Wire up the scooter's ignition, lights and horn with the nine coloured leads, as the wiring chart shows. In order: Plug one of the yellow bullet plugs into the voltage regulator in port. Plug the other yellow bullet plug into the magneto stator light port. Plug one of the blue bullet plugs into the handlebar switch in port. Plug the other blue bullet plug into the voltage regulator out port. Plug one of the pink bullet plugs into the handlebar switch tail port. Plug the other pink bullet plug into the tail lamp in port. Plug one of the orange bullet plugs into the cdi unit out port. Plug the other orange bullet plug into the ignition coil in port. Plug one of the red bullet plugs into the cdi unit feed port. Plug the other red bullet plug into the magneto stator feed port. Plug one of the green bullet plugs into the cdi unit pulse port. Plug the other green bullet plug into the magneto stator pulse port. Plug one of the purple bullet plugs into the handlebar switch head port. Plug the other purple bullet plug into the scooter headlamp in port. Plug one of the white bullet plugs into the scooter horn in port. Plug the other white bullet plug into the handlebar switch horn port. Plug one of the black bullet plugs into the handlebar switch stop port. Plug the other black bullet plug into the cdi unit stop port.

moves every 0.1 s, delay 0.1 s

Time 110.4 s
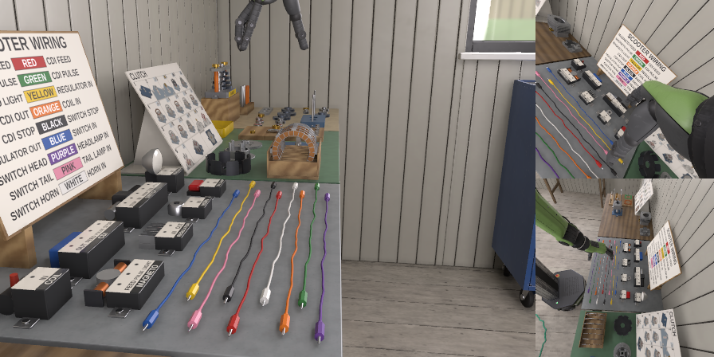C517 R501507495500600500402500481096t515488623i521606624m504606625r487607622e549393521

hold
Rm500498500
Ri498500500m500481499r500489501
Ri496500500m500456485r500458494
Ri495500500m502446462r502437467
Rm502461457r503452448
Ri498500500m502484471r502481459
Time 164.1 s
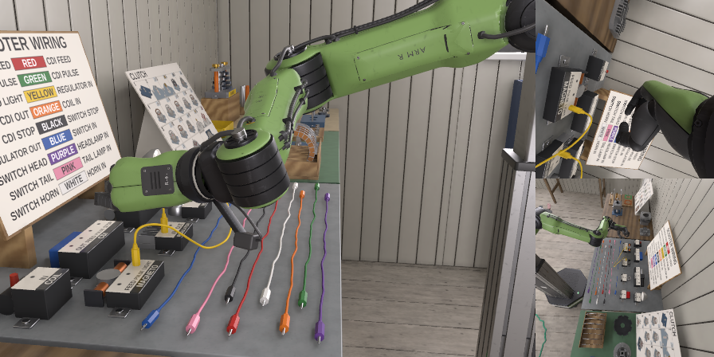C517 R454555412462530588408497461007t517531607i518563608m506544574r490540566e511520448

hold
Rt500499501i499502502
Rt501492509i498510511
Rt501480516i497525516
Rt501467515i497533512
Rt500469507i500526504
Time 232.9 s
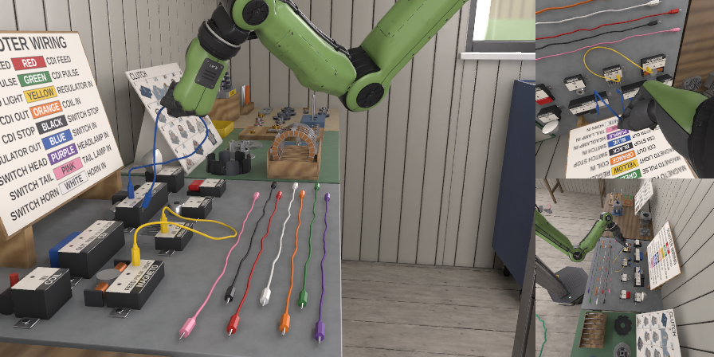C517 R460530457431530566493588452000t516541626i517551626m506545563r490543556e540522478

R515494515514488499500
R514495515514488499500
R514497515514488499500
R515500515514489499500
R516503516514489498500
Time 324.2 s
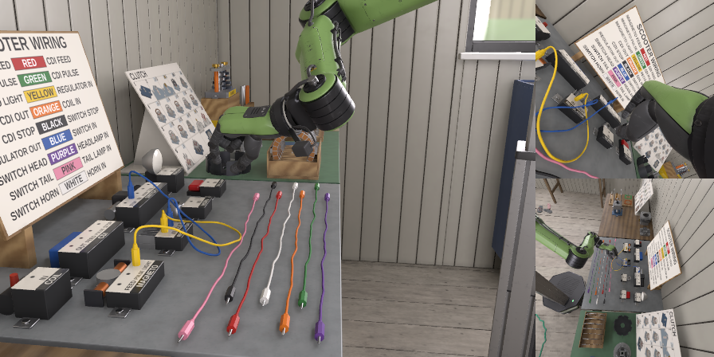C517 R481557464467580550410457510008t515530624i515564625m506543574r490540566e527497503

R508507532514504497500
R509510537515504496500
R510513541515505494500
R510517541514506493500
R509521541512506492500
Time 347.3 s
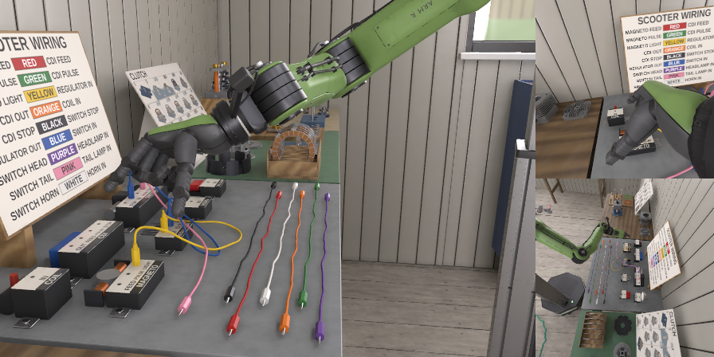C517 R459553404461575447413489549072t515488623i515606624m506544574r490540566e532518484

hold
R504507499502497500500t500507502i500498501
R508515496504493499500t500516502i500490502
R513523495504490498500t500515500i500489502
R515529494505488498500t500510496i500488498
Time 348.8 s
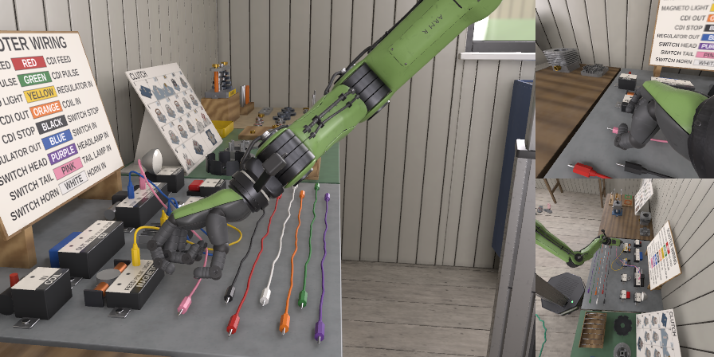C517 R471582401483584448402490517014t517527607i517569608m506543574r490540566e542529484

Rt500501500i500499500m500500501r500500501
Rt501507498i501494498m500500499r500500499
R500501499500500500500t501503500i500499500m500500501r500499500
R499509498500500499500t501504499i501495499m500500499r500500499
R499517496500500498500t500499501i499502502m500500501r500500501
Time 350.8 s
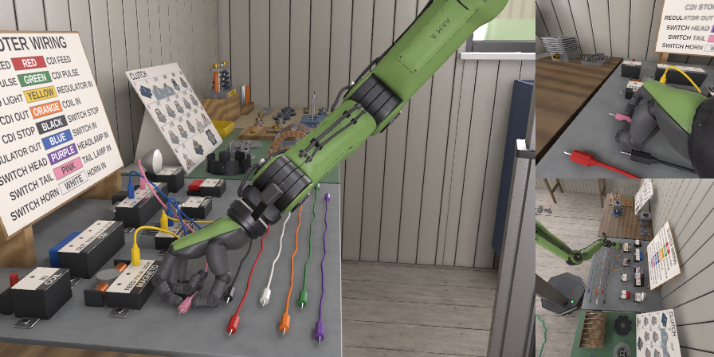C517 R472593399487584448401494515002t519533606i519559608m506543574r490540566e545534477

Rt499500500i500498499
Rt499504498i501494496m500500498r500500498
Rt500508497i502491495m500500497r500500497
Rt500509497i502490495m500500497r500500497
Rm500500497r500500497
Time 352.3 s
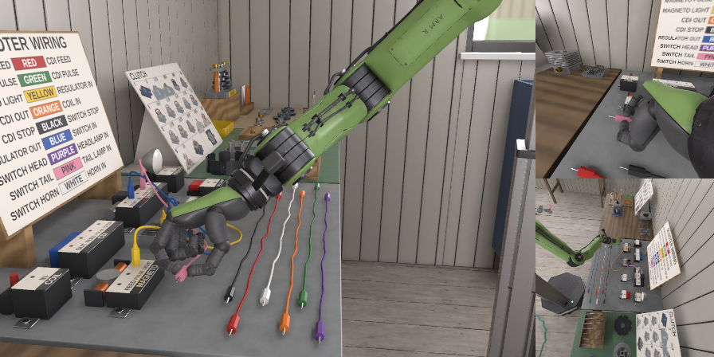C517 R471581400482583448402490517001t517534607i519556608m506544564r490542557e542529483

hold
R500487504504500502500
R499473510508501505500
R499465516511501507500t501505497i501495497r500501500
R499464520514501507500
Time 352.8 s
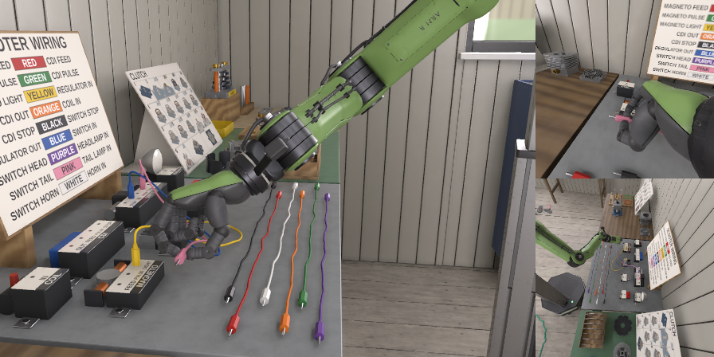C517 R470573403478586455403484517001t517534606i519556608m506544564r490542557e540526485

R499468524516502507500t501506497i501494497m500501499
R499474527517502507500t501507497i501493496r500500499
R498480530518503506500i501492496
R498484531518503505500t501509496
R499488532518503505500t501510495i502491495
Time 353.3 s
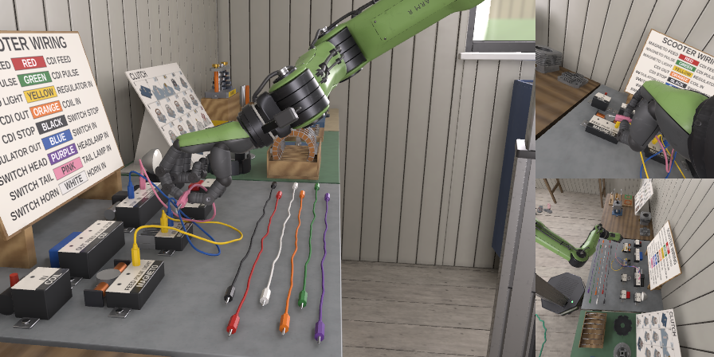C517 R469559418465592483406467513001t518534606i519556608m506545563r490543556e531512493

R499491533518503504500t501508496i502492496
R499493533518504504500t501509496i502491495
R499494533518504503500t501508496i501492495
R499495533518504503500t501509496i501491495
R499496534518504502500t501506497i500494497
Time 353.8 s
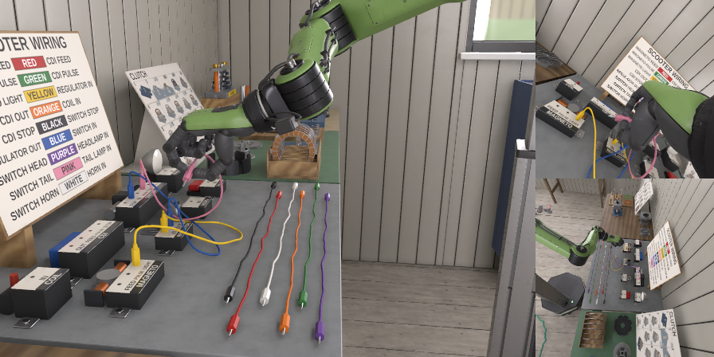C517 R468555437458590516410457506001t518534606i520556608m506545563r490543556e527500497

R499497535518504502500t501505497i500495497
R500497536519504502500t500504498i499496498
R500498536519504501500
R499499536518505501500m500500501r500500501
R499500537518505500500
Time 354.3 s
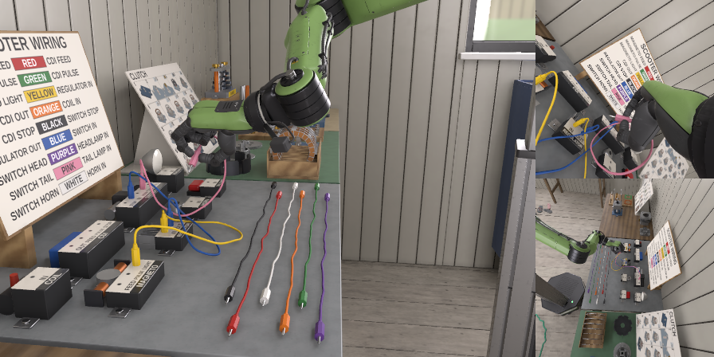C517 R467553457457577547412453497001t518534606i519556608m506545563r490543556e525492499

R499501538519504500500
R499502540519503499500
R498503542518503499500
R498505545518503498500
R498507547518503496500
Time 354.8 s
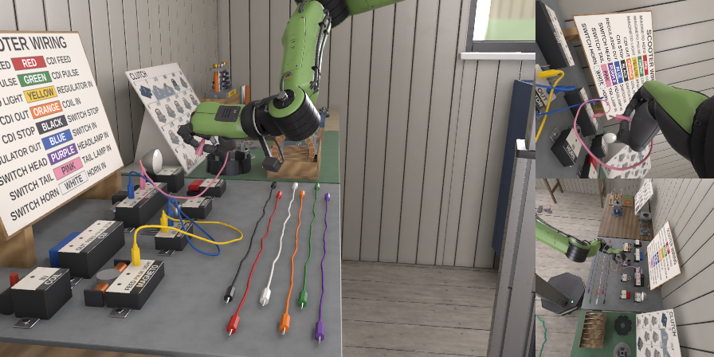C517 R466553480461557573411456487001t518534606i518556609m506545564r490543557e524487501

R497510548517502494500
R497512550516500493500
R496514550513499492500t501505498i501495497
R496515550511499491500t501506497i501494496
R496517550507499491500t501507497i501493496m500500499r500500499
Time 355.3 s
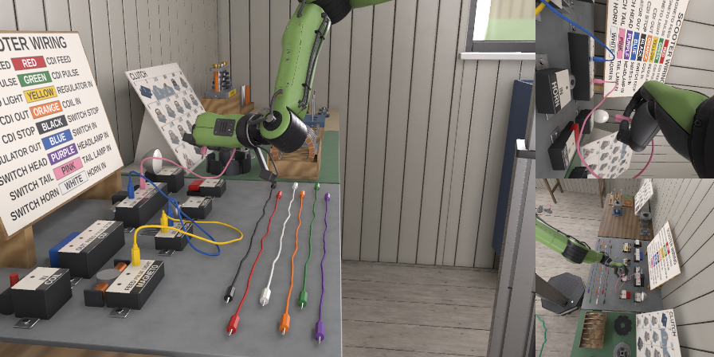C517 R464559507468538587407472477001t518534606i518556608m506545564r490543557e526485504

R497518548504499490500i502492496
R497519539500498490500t501509496
R497521528496498490500i502491495
R498521516494499491500t501510495
R498519506493499493500
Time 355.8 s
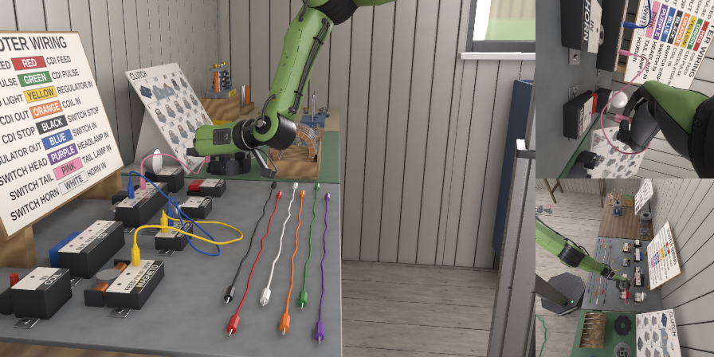C517 R463569528472541587404490474001t518534606i520556608m506545563r490543556e529484509

R498516502494499495500t501508496i500492495
R499513501495500496500t501505498i500495497
R500508500t501504498i500496498
hold
Rm500500501r500500501
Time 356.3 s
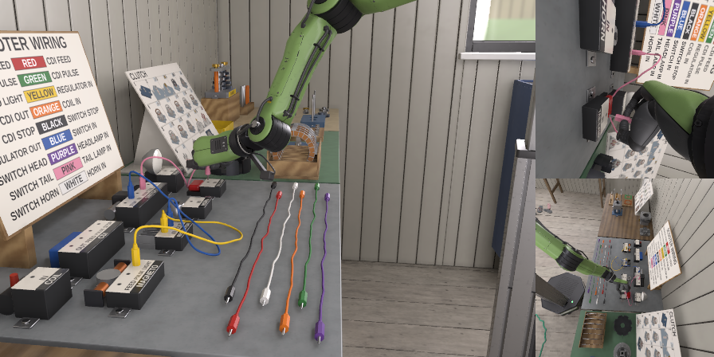C517 R462576529475550583404495474001t518534606i519556608m506545563r490543556e532488512

R500500500500500500500
hold
hold
hold
R500501499502500499500
R500503498503500497500
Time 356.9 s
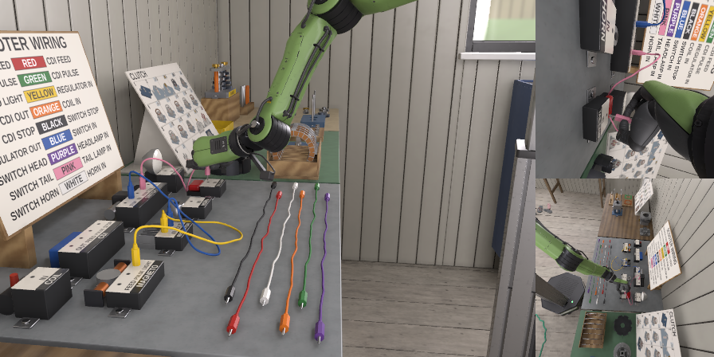C517 R462577529475550583403495474001t518534606i518556608m506545563r490543557e532489512

R500505499502501498500
R500504500500502499500
R500502500
hold
hold
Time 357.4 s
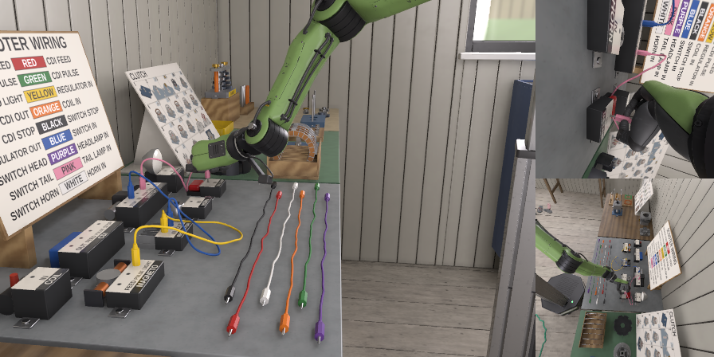C517 R462578529478549585403498476001t518534606i518556608m506545563r490543557e534493512

R501502500500501500500t500505498i501495497
R501504500500503500500
R500506501500504500500t500506498i501494497m500500499r500500499
R500506501500504500500t501507497i501493496
R501503501500501500500t502508496i502492495
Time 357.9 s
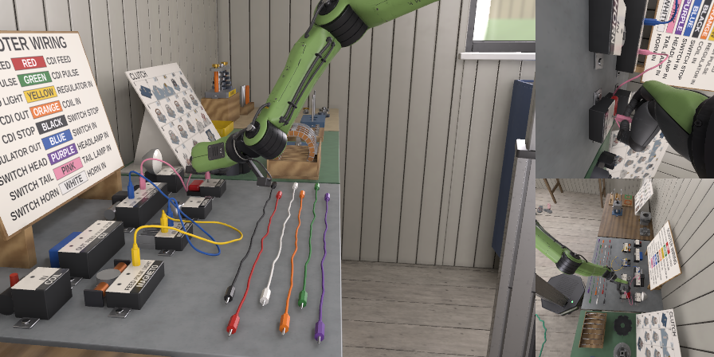C517 R462579529481548585402498479001t517535606i519556608m506545563r490543556e535496512

R501499500500498500500t502509496i502490495
Rt502510495
Rt502511494i502488493
Rt501508496i501492495
Rt501509496i501491495
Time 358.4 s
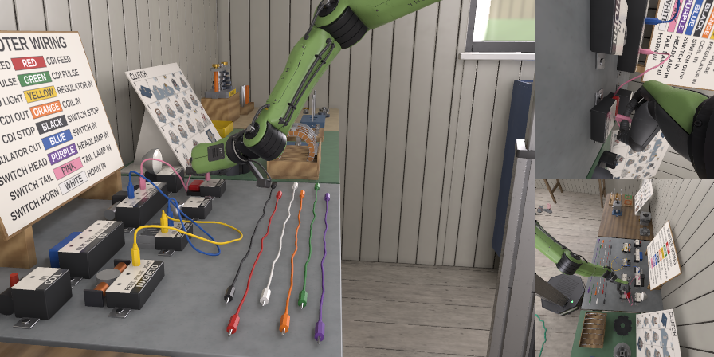C517 R462580529481549585402498479001t518535606i519556608m506545563r490543556e535496512

R500500500t501507497i501492496
Rt500502499i501497499
Rt500499500i500501500
Rt500498500i500502500
Rt500496500i500503499
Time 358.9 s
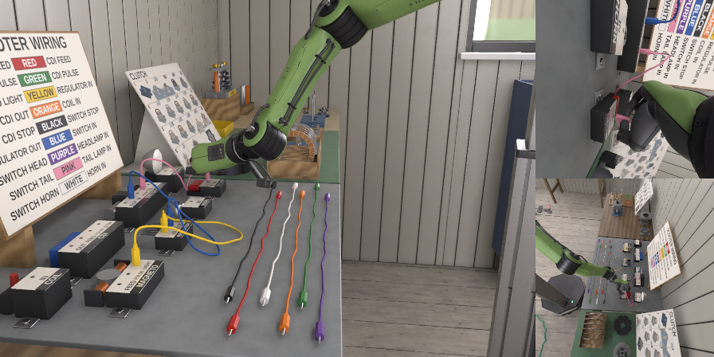C517 R462580529481549585402498479002t518534606i519557609m506545563r490543556e535496512

Rt500496500i500504500
Ri500504500m500500501r500500501
Rt500501500i500503500m500499505r500498505
Rt500501500i499502500m500499506r500497506
Rm500500506r500498506
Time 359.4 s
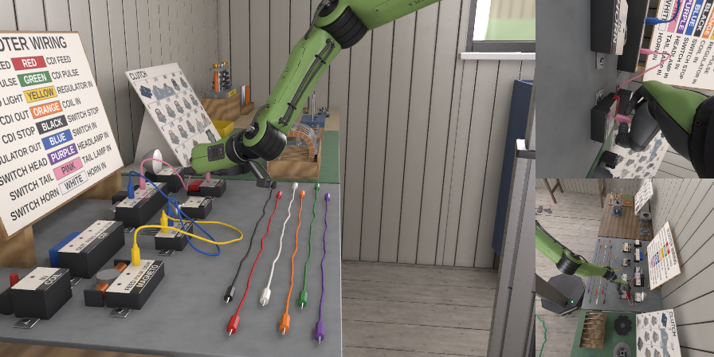C517 R462580529481549585402498479008t518530606i518562608m506545564r490542557e535496512

Rm500500506r500499505
Rm500499505r500500504
Rm500500502
Rm500500502
R500499500501499500500
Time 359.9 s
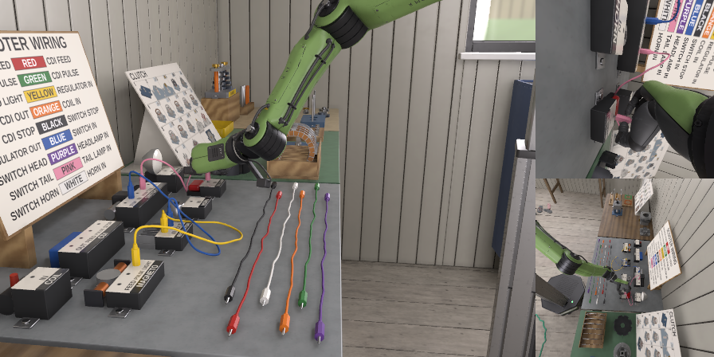C517 R462580529481549585402498479008t518531606i518564608m506544573r490540566e535496512

R500498501501499499500t500504500i501495499
Rt500505501i501495500
Rt500504500i501495500
Rt500499500i500495500
Rt500500498i500497498
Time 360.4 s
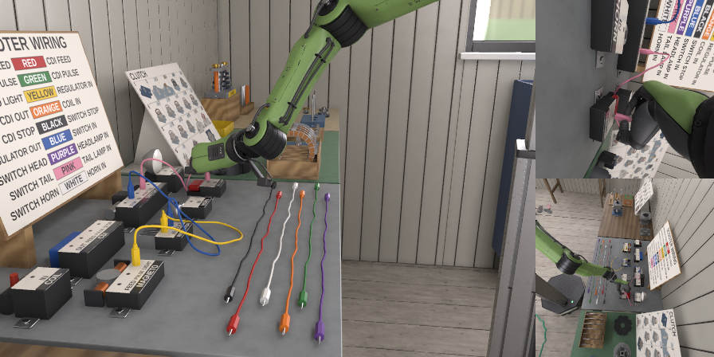C517 R462579529480548586402499478002t518534607i519559608m506544574r490540566e535495512

Rt501508495i502491494m500500497r500500498
Rt502516491i503486491r500500497
Rt502517491i503485491m500500497r500500497
Rt502518490i503484490m500500497r500500497
R501502501500501500500i503483490m500500497r500500497
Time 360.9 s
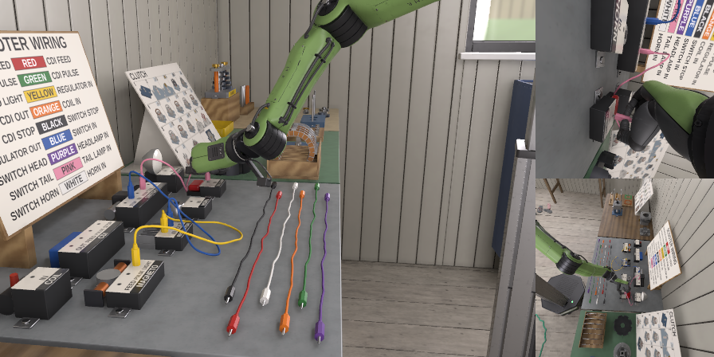C517 R462579529480548586402499478000t518535605i519556607m507544571r490540563e535495512

R501504501500503500500m500500497r500500497
R501506501499504500500m500500497r500501497
R501508502499504500500
R501510502500505499500i504482488m500500497r500501498
R501512502500506499500
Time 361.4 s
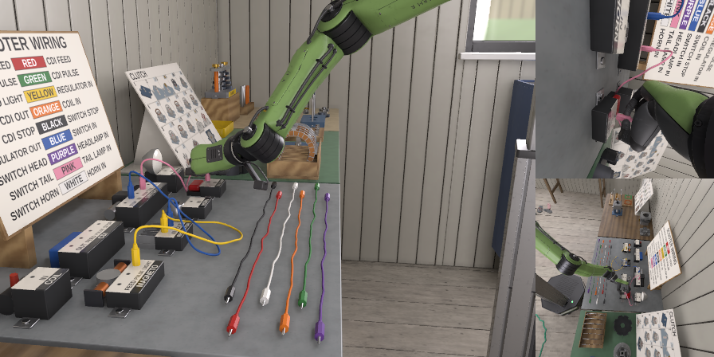C517 R462581529485548587401498484000t516536605i519557608m507544566r490541558e536499512

R502512503500505499500
R502510502500504499500i504483489m500501498r500501499
hold
hold
hold
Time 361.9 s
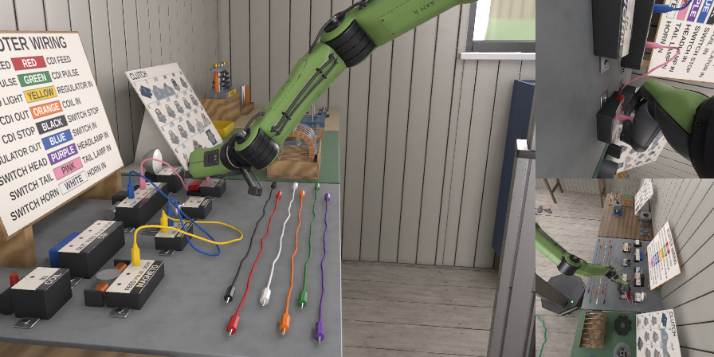C517 R463582529491547588400498491000t514536604i519557607m507545563r490542556e537505509

R500502502499495499500
R500498501499492499500
R500497501500494499500
R500497501501497499500t504513494i503486492
R500498501t500505498i501495498
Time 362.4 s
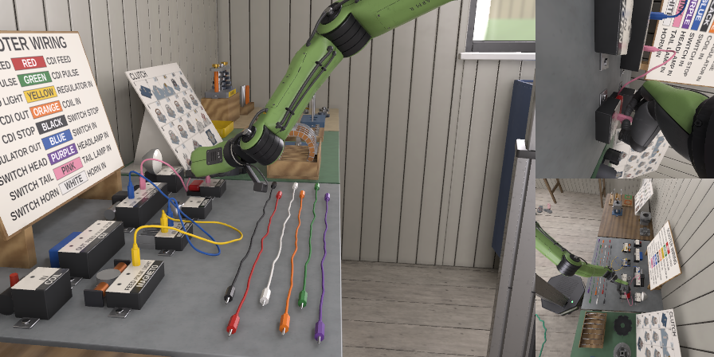C517 R463582529485549586401499483000t516536605i519557607m507545563r490542556e536500512

Rt499499500i500501500
Rt499498500i500502500
Rt499496501i500503499
Rt499496501i499503500
Ri499503500
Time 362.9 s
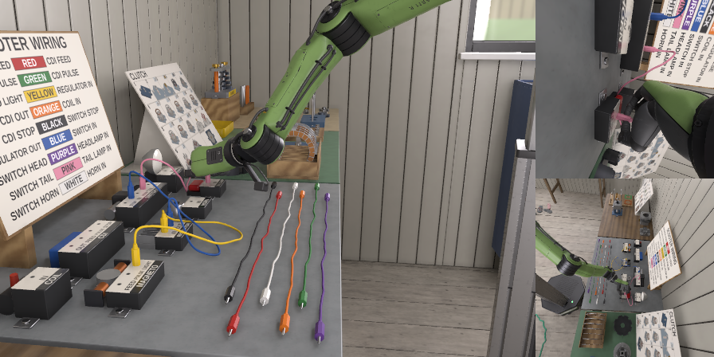C517 R462581530484548586401499483005t515532605i518560607m507545563r490542556e536499512

Rt501500500i499503500m500499504r500499503
R501499498t502500500i500502500m500498507r500498506
R502497492500499501500t502500500m500498507r500498506
R503492485501499502500m500500506r500499505
R503483480504498503500t501500501m500501504r500500504
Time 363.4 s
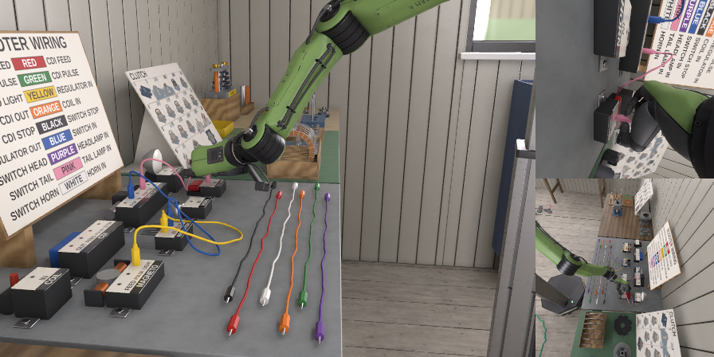C517 R463581527483548586402498482007t516531606i518563608m507543570r490540563e536499512

R504473480507497506500m500501503
R509465483510498508500
R514463487513499509500
R522466489513500508500
R529472491512502507500
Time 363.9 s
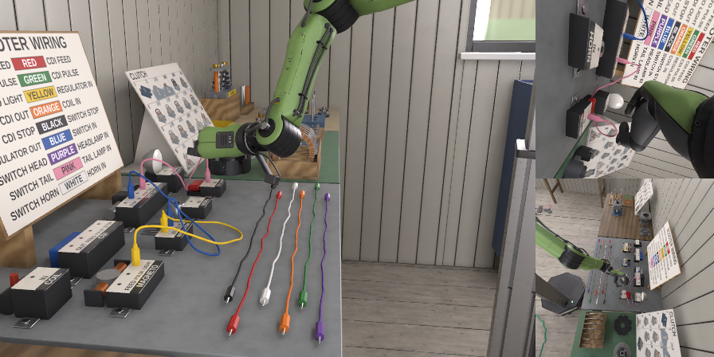C517 R467564519475530592403489477007t517531607i518563608m507544574r490540566e530489509

R533479493508503506500
R533486495505504505500
R530491496502505504500
R525495497500504503500
R515498498499502502500
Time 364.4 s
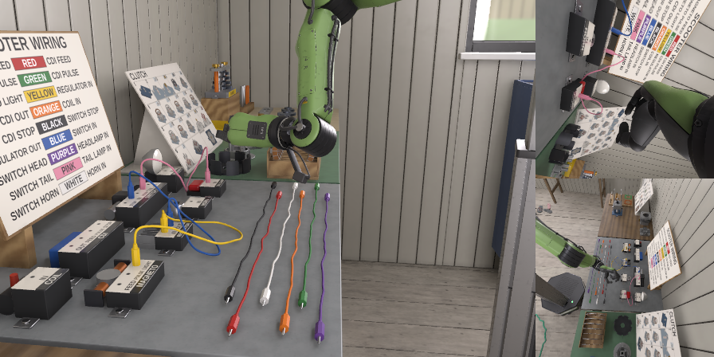C517 R484555515477519596404482481007t517531607i518563608m507544574r490540566e529485509

hold
R500500500500501500500
hold
R500500500
hold
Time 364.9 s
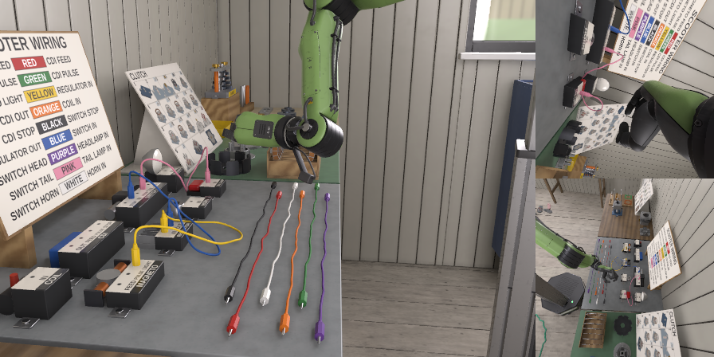C517 R486555515479519596403481482007t517531607i518563608m507544574r490540566e530486510

Rt501497504i499504506
Rt501486513i497517515
Rt500472517i497532516
Rt500464511i499534507
Rt499473503
Rt498486498i501509498
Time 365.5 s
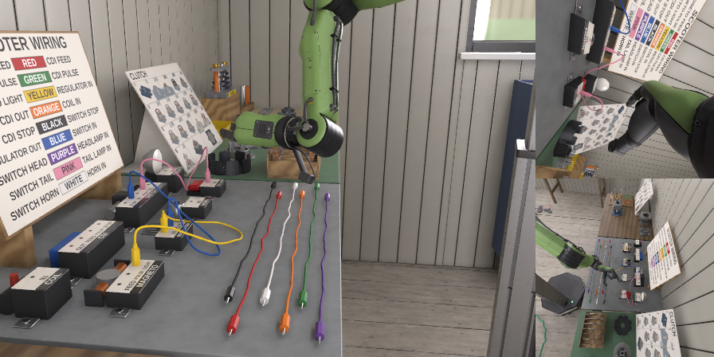C517 R486555515479519596403481482060t518497625i515600625m507544574r490540566e530486510

hold
Rt498498499
hold
hold
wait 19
R511506499497501499500t500513502i499487502
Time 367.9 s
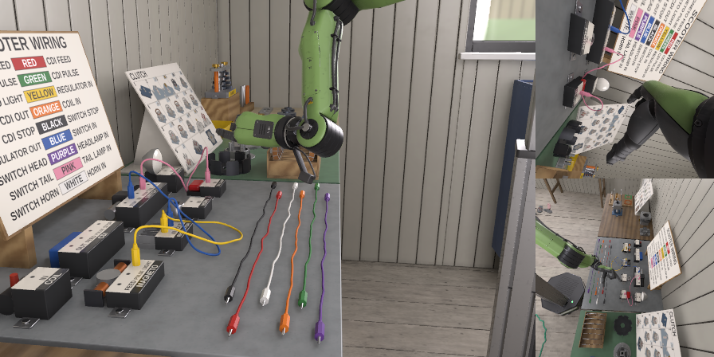C517 R486555515479519596403481482071t515488623i515605623m507544574r490540566e530486510

R522512498493503499500t500518502i499481502
R531518498489505498500t500515501i500484501
R535522499488506497500t500511500i500488500
R536525499488507496500t500512500i500488500
R534527499488509497500t500513500i500488500
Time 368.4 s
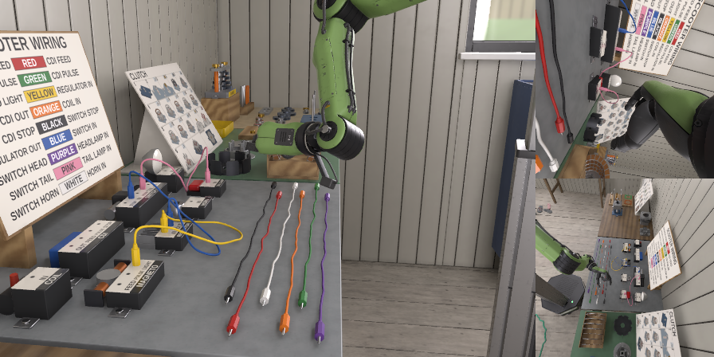C517 R500564514487535593402482493040t515508625i515583625m507544574r490540566e535490515

R530527500489509497500t500511500i500488500
R525524500491509498500t500509500i500487500
R521520500493508498500t500509500i500494500
R517516500495506499500i500497500
R510509500497503499500t501508498i502490497m500500499r500500499
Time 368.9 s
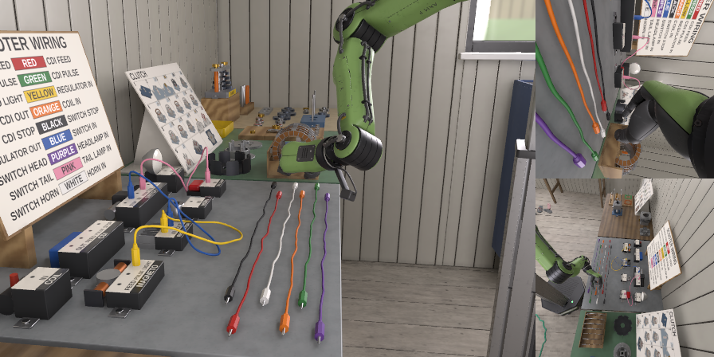C517 R515577514503551586401487511015t515525625i515566626m507544574r490540566e546501520

Rt500503500i500497500m499500500r500500501
Rt501508498i501493498r500500499
Rt501518494i502484494m500500497r500500497
R500501500500501500500t500502500i500498500m500500501r500499500
R501507502499501499500t499493502i498509503r500500502
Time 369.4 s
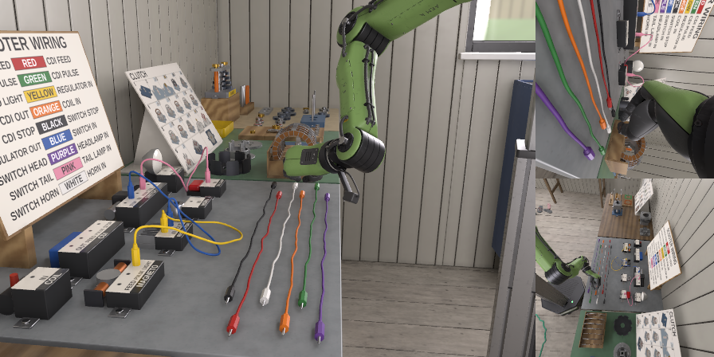C517 R516579514504552585402488513000t516540621i517552621m506544572r490540564e548503521

R502513505498502498500t499491503m500500502
R502516507497502498500i499506501
R501516507497502498500
R500514504498502498500
R501510501498501498500
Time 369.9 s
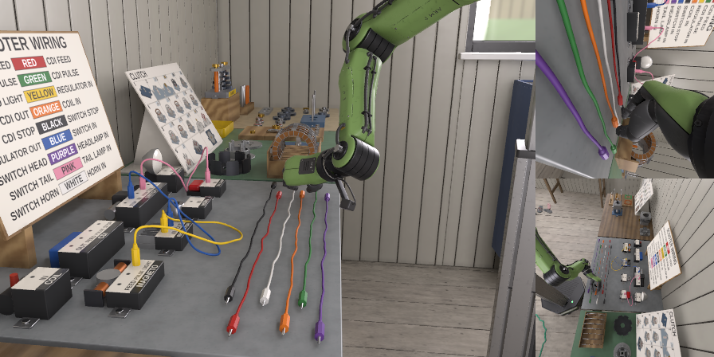C517 R517586517509555583402492516008t515530624i515563625m506544574r490540566e551506522

R505506500498501499500
R509503499499501499500
R507501499
hold
R499502500500501500500
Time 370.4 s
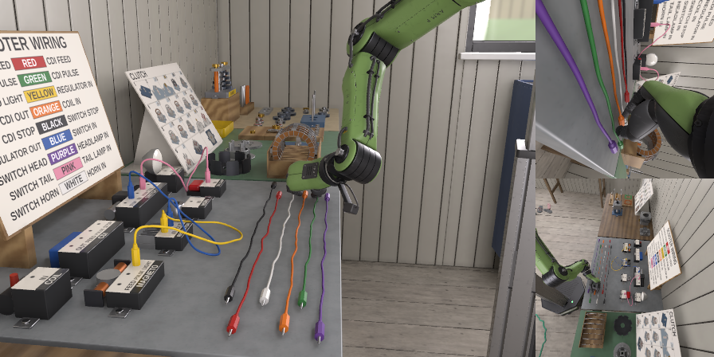C517 R520588517512556582402494518008t515530624i515563625m506544574r490540566e553508522

R498504500
hold
Rt503500500
hold
Rt503506500i500496500
Rt503505500
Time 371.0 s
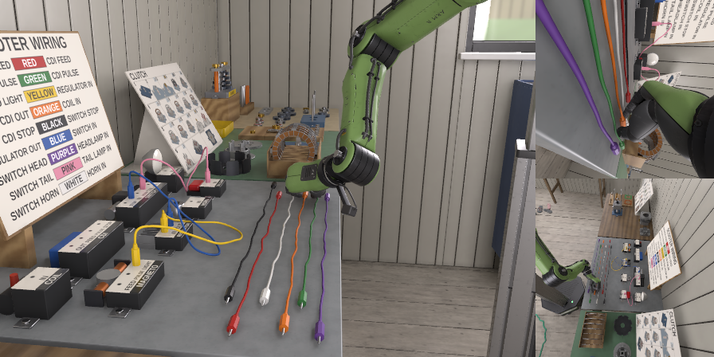C517 R519589517513556582402494519009t512530624i515563625m506544574r490540566e554509521

Rt503506500i501495500
Rt503506500i501494500
R500501501499500500500i501493500
Rt502506500i501492500
R500502501t502504499i501493498
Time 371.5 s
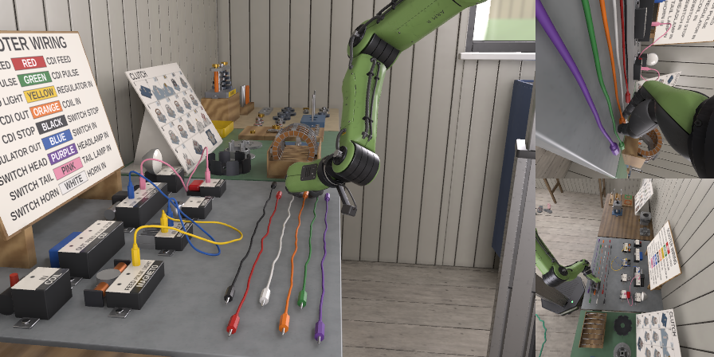C517 R519589517513556582402494519001t513535625i515560627m506544574r490540566e553509522

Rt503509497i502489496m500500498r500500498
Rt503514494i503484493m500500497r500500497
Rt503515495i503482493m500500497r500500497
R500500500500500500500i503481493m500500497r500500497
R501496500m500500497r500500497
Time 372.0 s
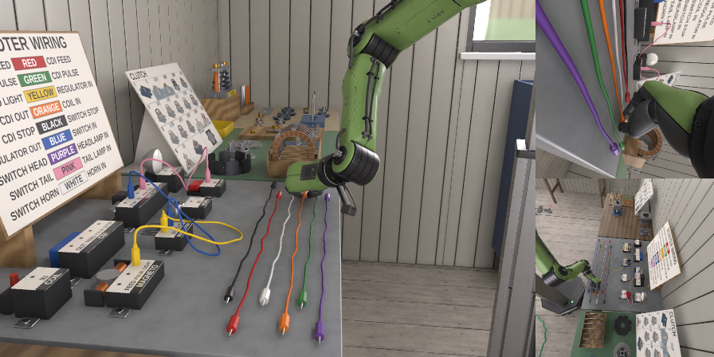C517 R519589517512556582402494519000t514538624i515560626m506544572r490540564e553509522

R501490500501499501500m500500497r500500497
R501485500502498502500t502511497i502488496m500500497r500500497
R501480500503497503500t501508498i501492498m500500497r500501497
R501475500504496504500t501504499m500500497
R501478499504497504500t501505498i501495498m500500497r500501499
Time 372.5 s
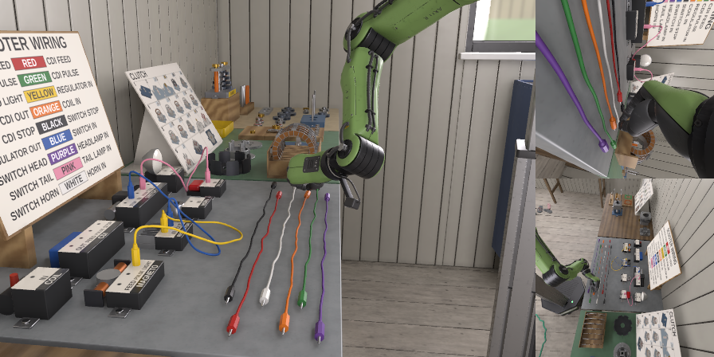C517 R519583517508554584402490516000t514541623i517552624m506544567r490541559e551505522

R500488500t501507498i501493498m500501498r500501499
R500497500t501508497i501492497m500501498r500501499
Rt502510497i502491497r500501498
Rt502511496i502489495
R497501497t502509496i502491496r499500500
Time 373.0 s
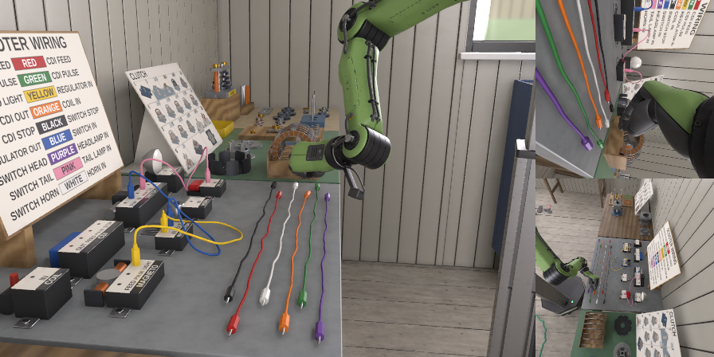C517 R519577517504552585402486513000t514541623i517552625m506545563r490543556e548501523

R492504492500500499500t501500499i500500499m500500503r500499504
R491505491t501491501i499510501m500497507r500497507
R495503495500500499500t500488501i498513501m500499506r500499506
Rm500500503r500499506
Rm500500502
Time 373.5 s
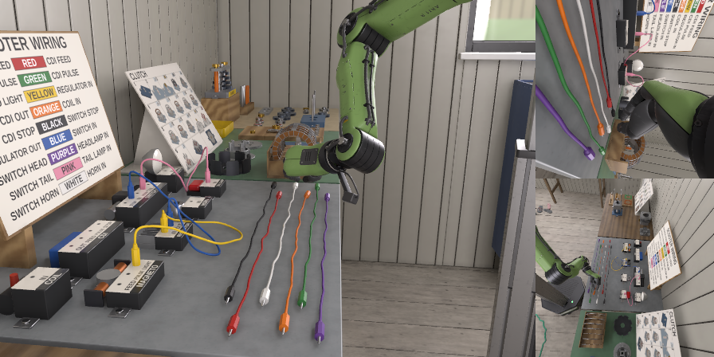C517 R516579514505552585402488513002t515534624i516560625m506543569r490541562e548503521

Rm500500502
R502504502499500500500m500500502
R505511505498502498500m500500502
R507517507497503497500m500500502
R505520506496503497500t500501500m500500502
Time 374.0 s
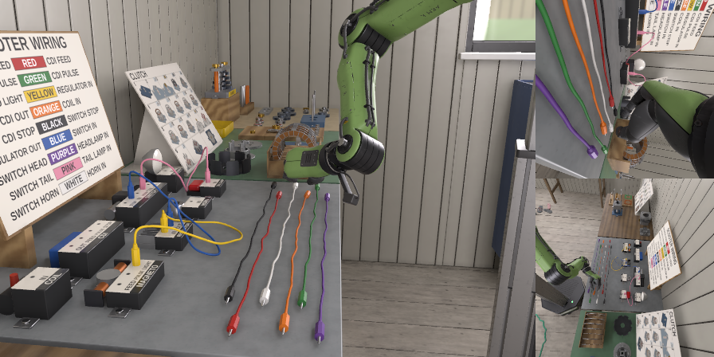C517 R517581515507553585402489514010t515529624i516565625m507543572r490540566e549504522

R502519505497503498500
R500514502498502498500
R500509500
R500504499499500500500
hold
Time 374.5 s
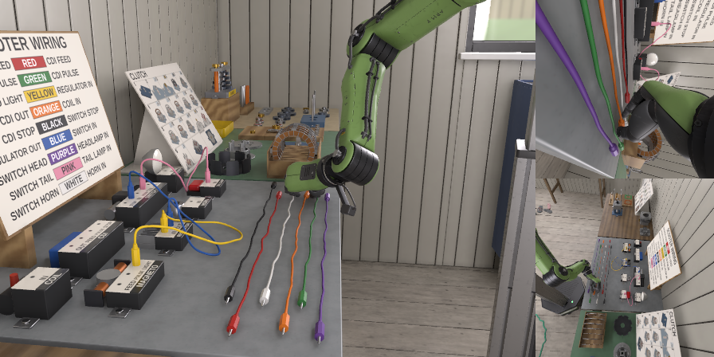C517 R519589517513556582402494519009t513530624i515565625m507543574r490540566e553509521

Rt503503499i500496499
Rt503508498i501491497m500500497r500500498
Rt504513497i502486496r500500497
R500500500i502487496m500500497r500500497
R500497500m500500497r500500497
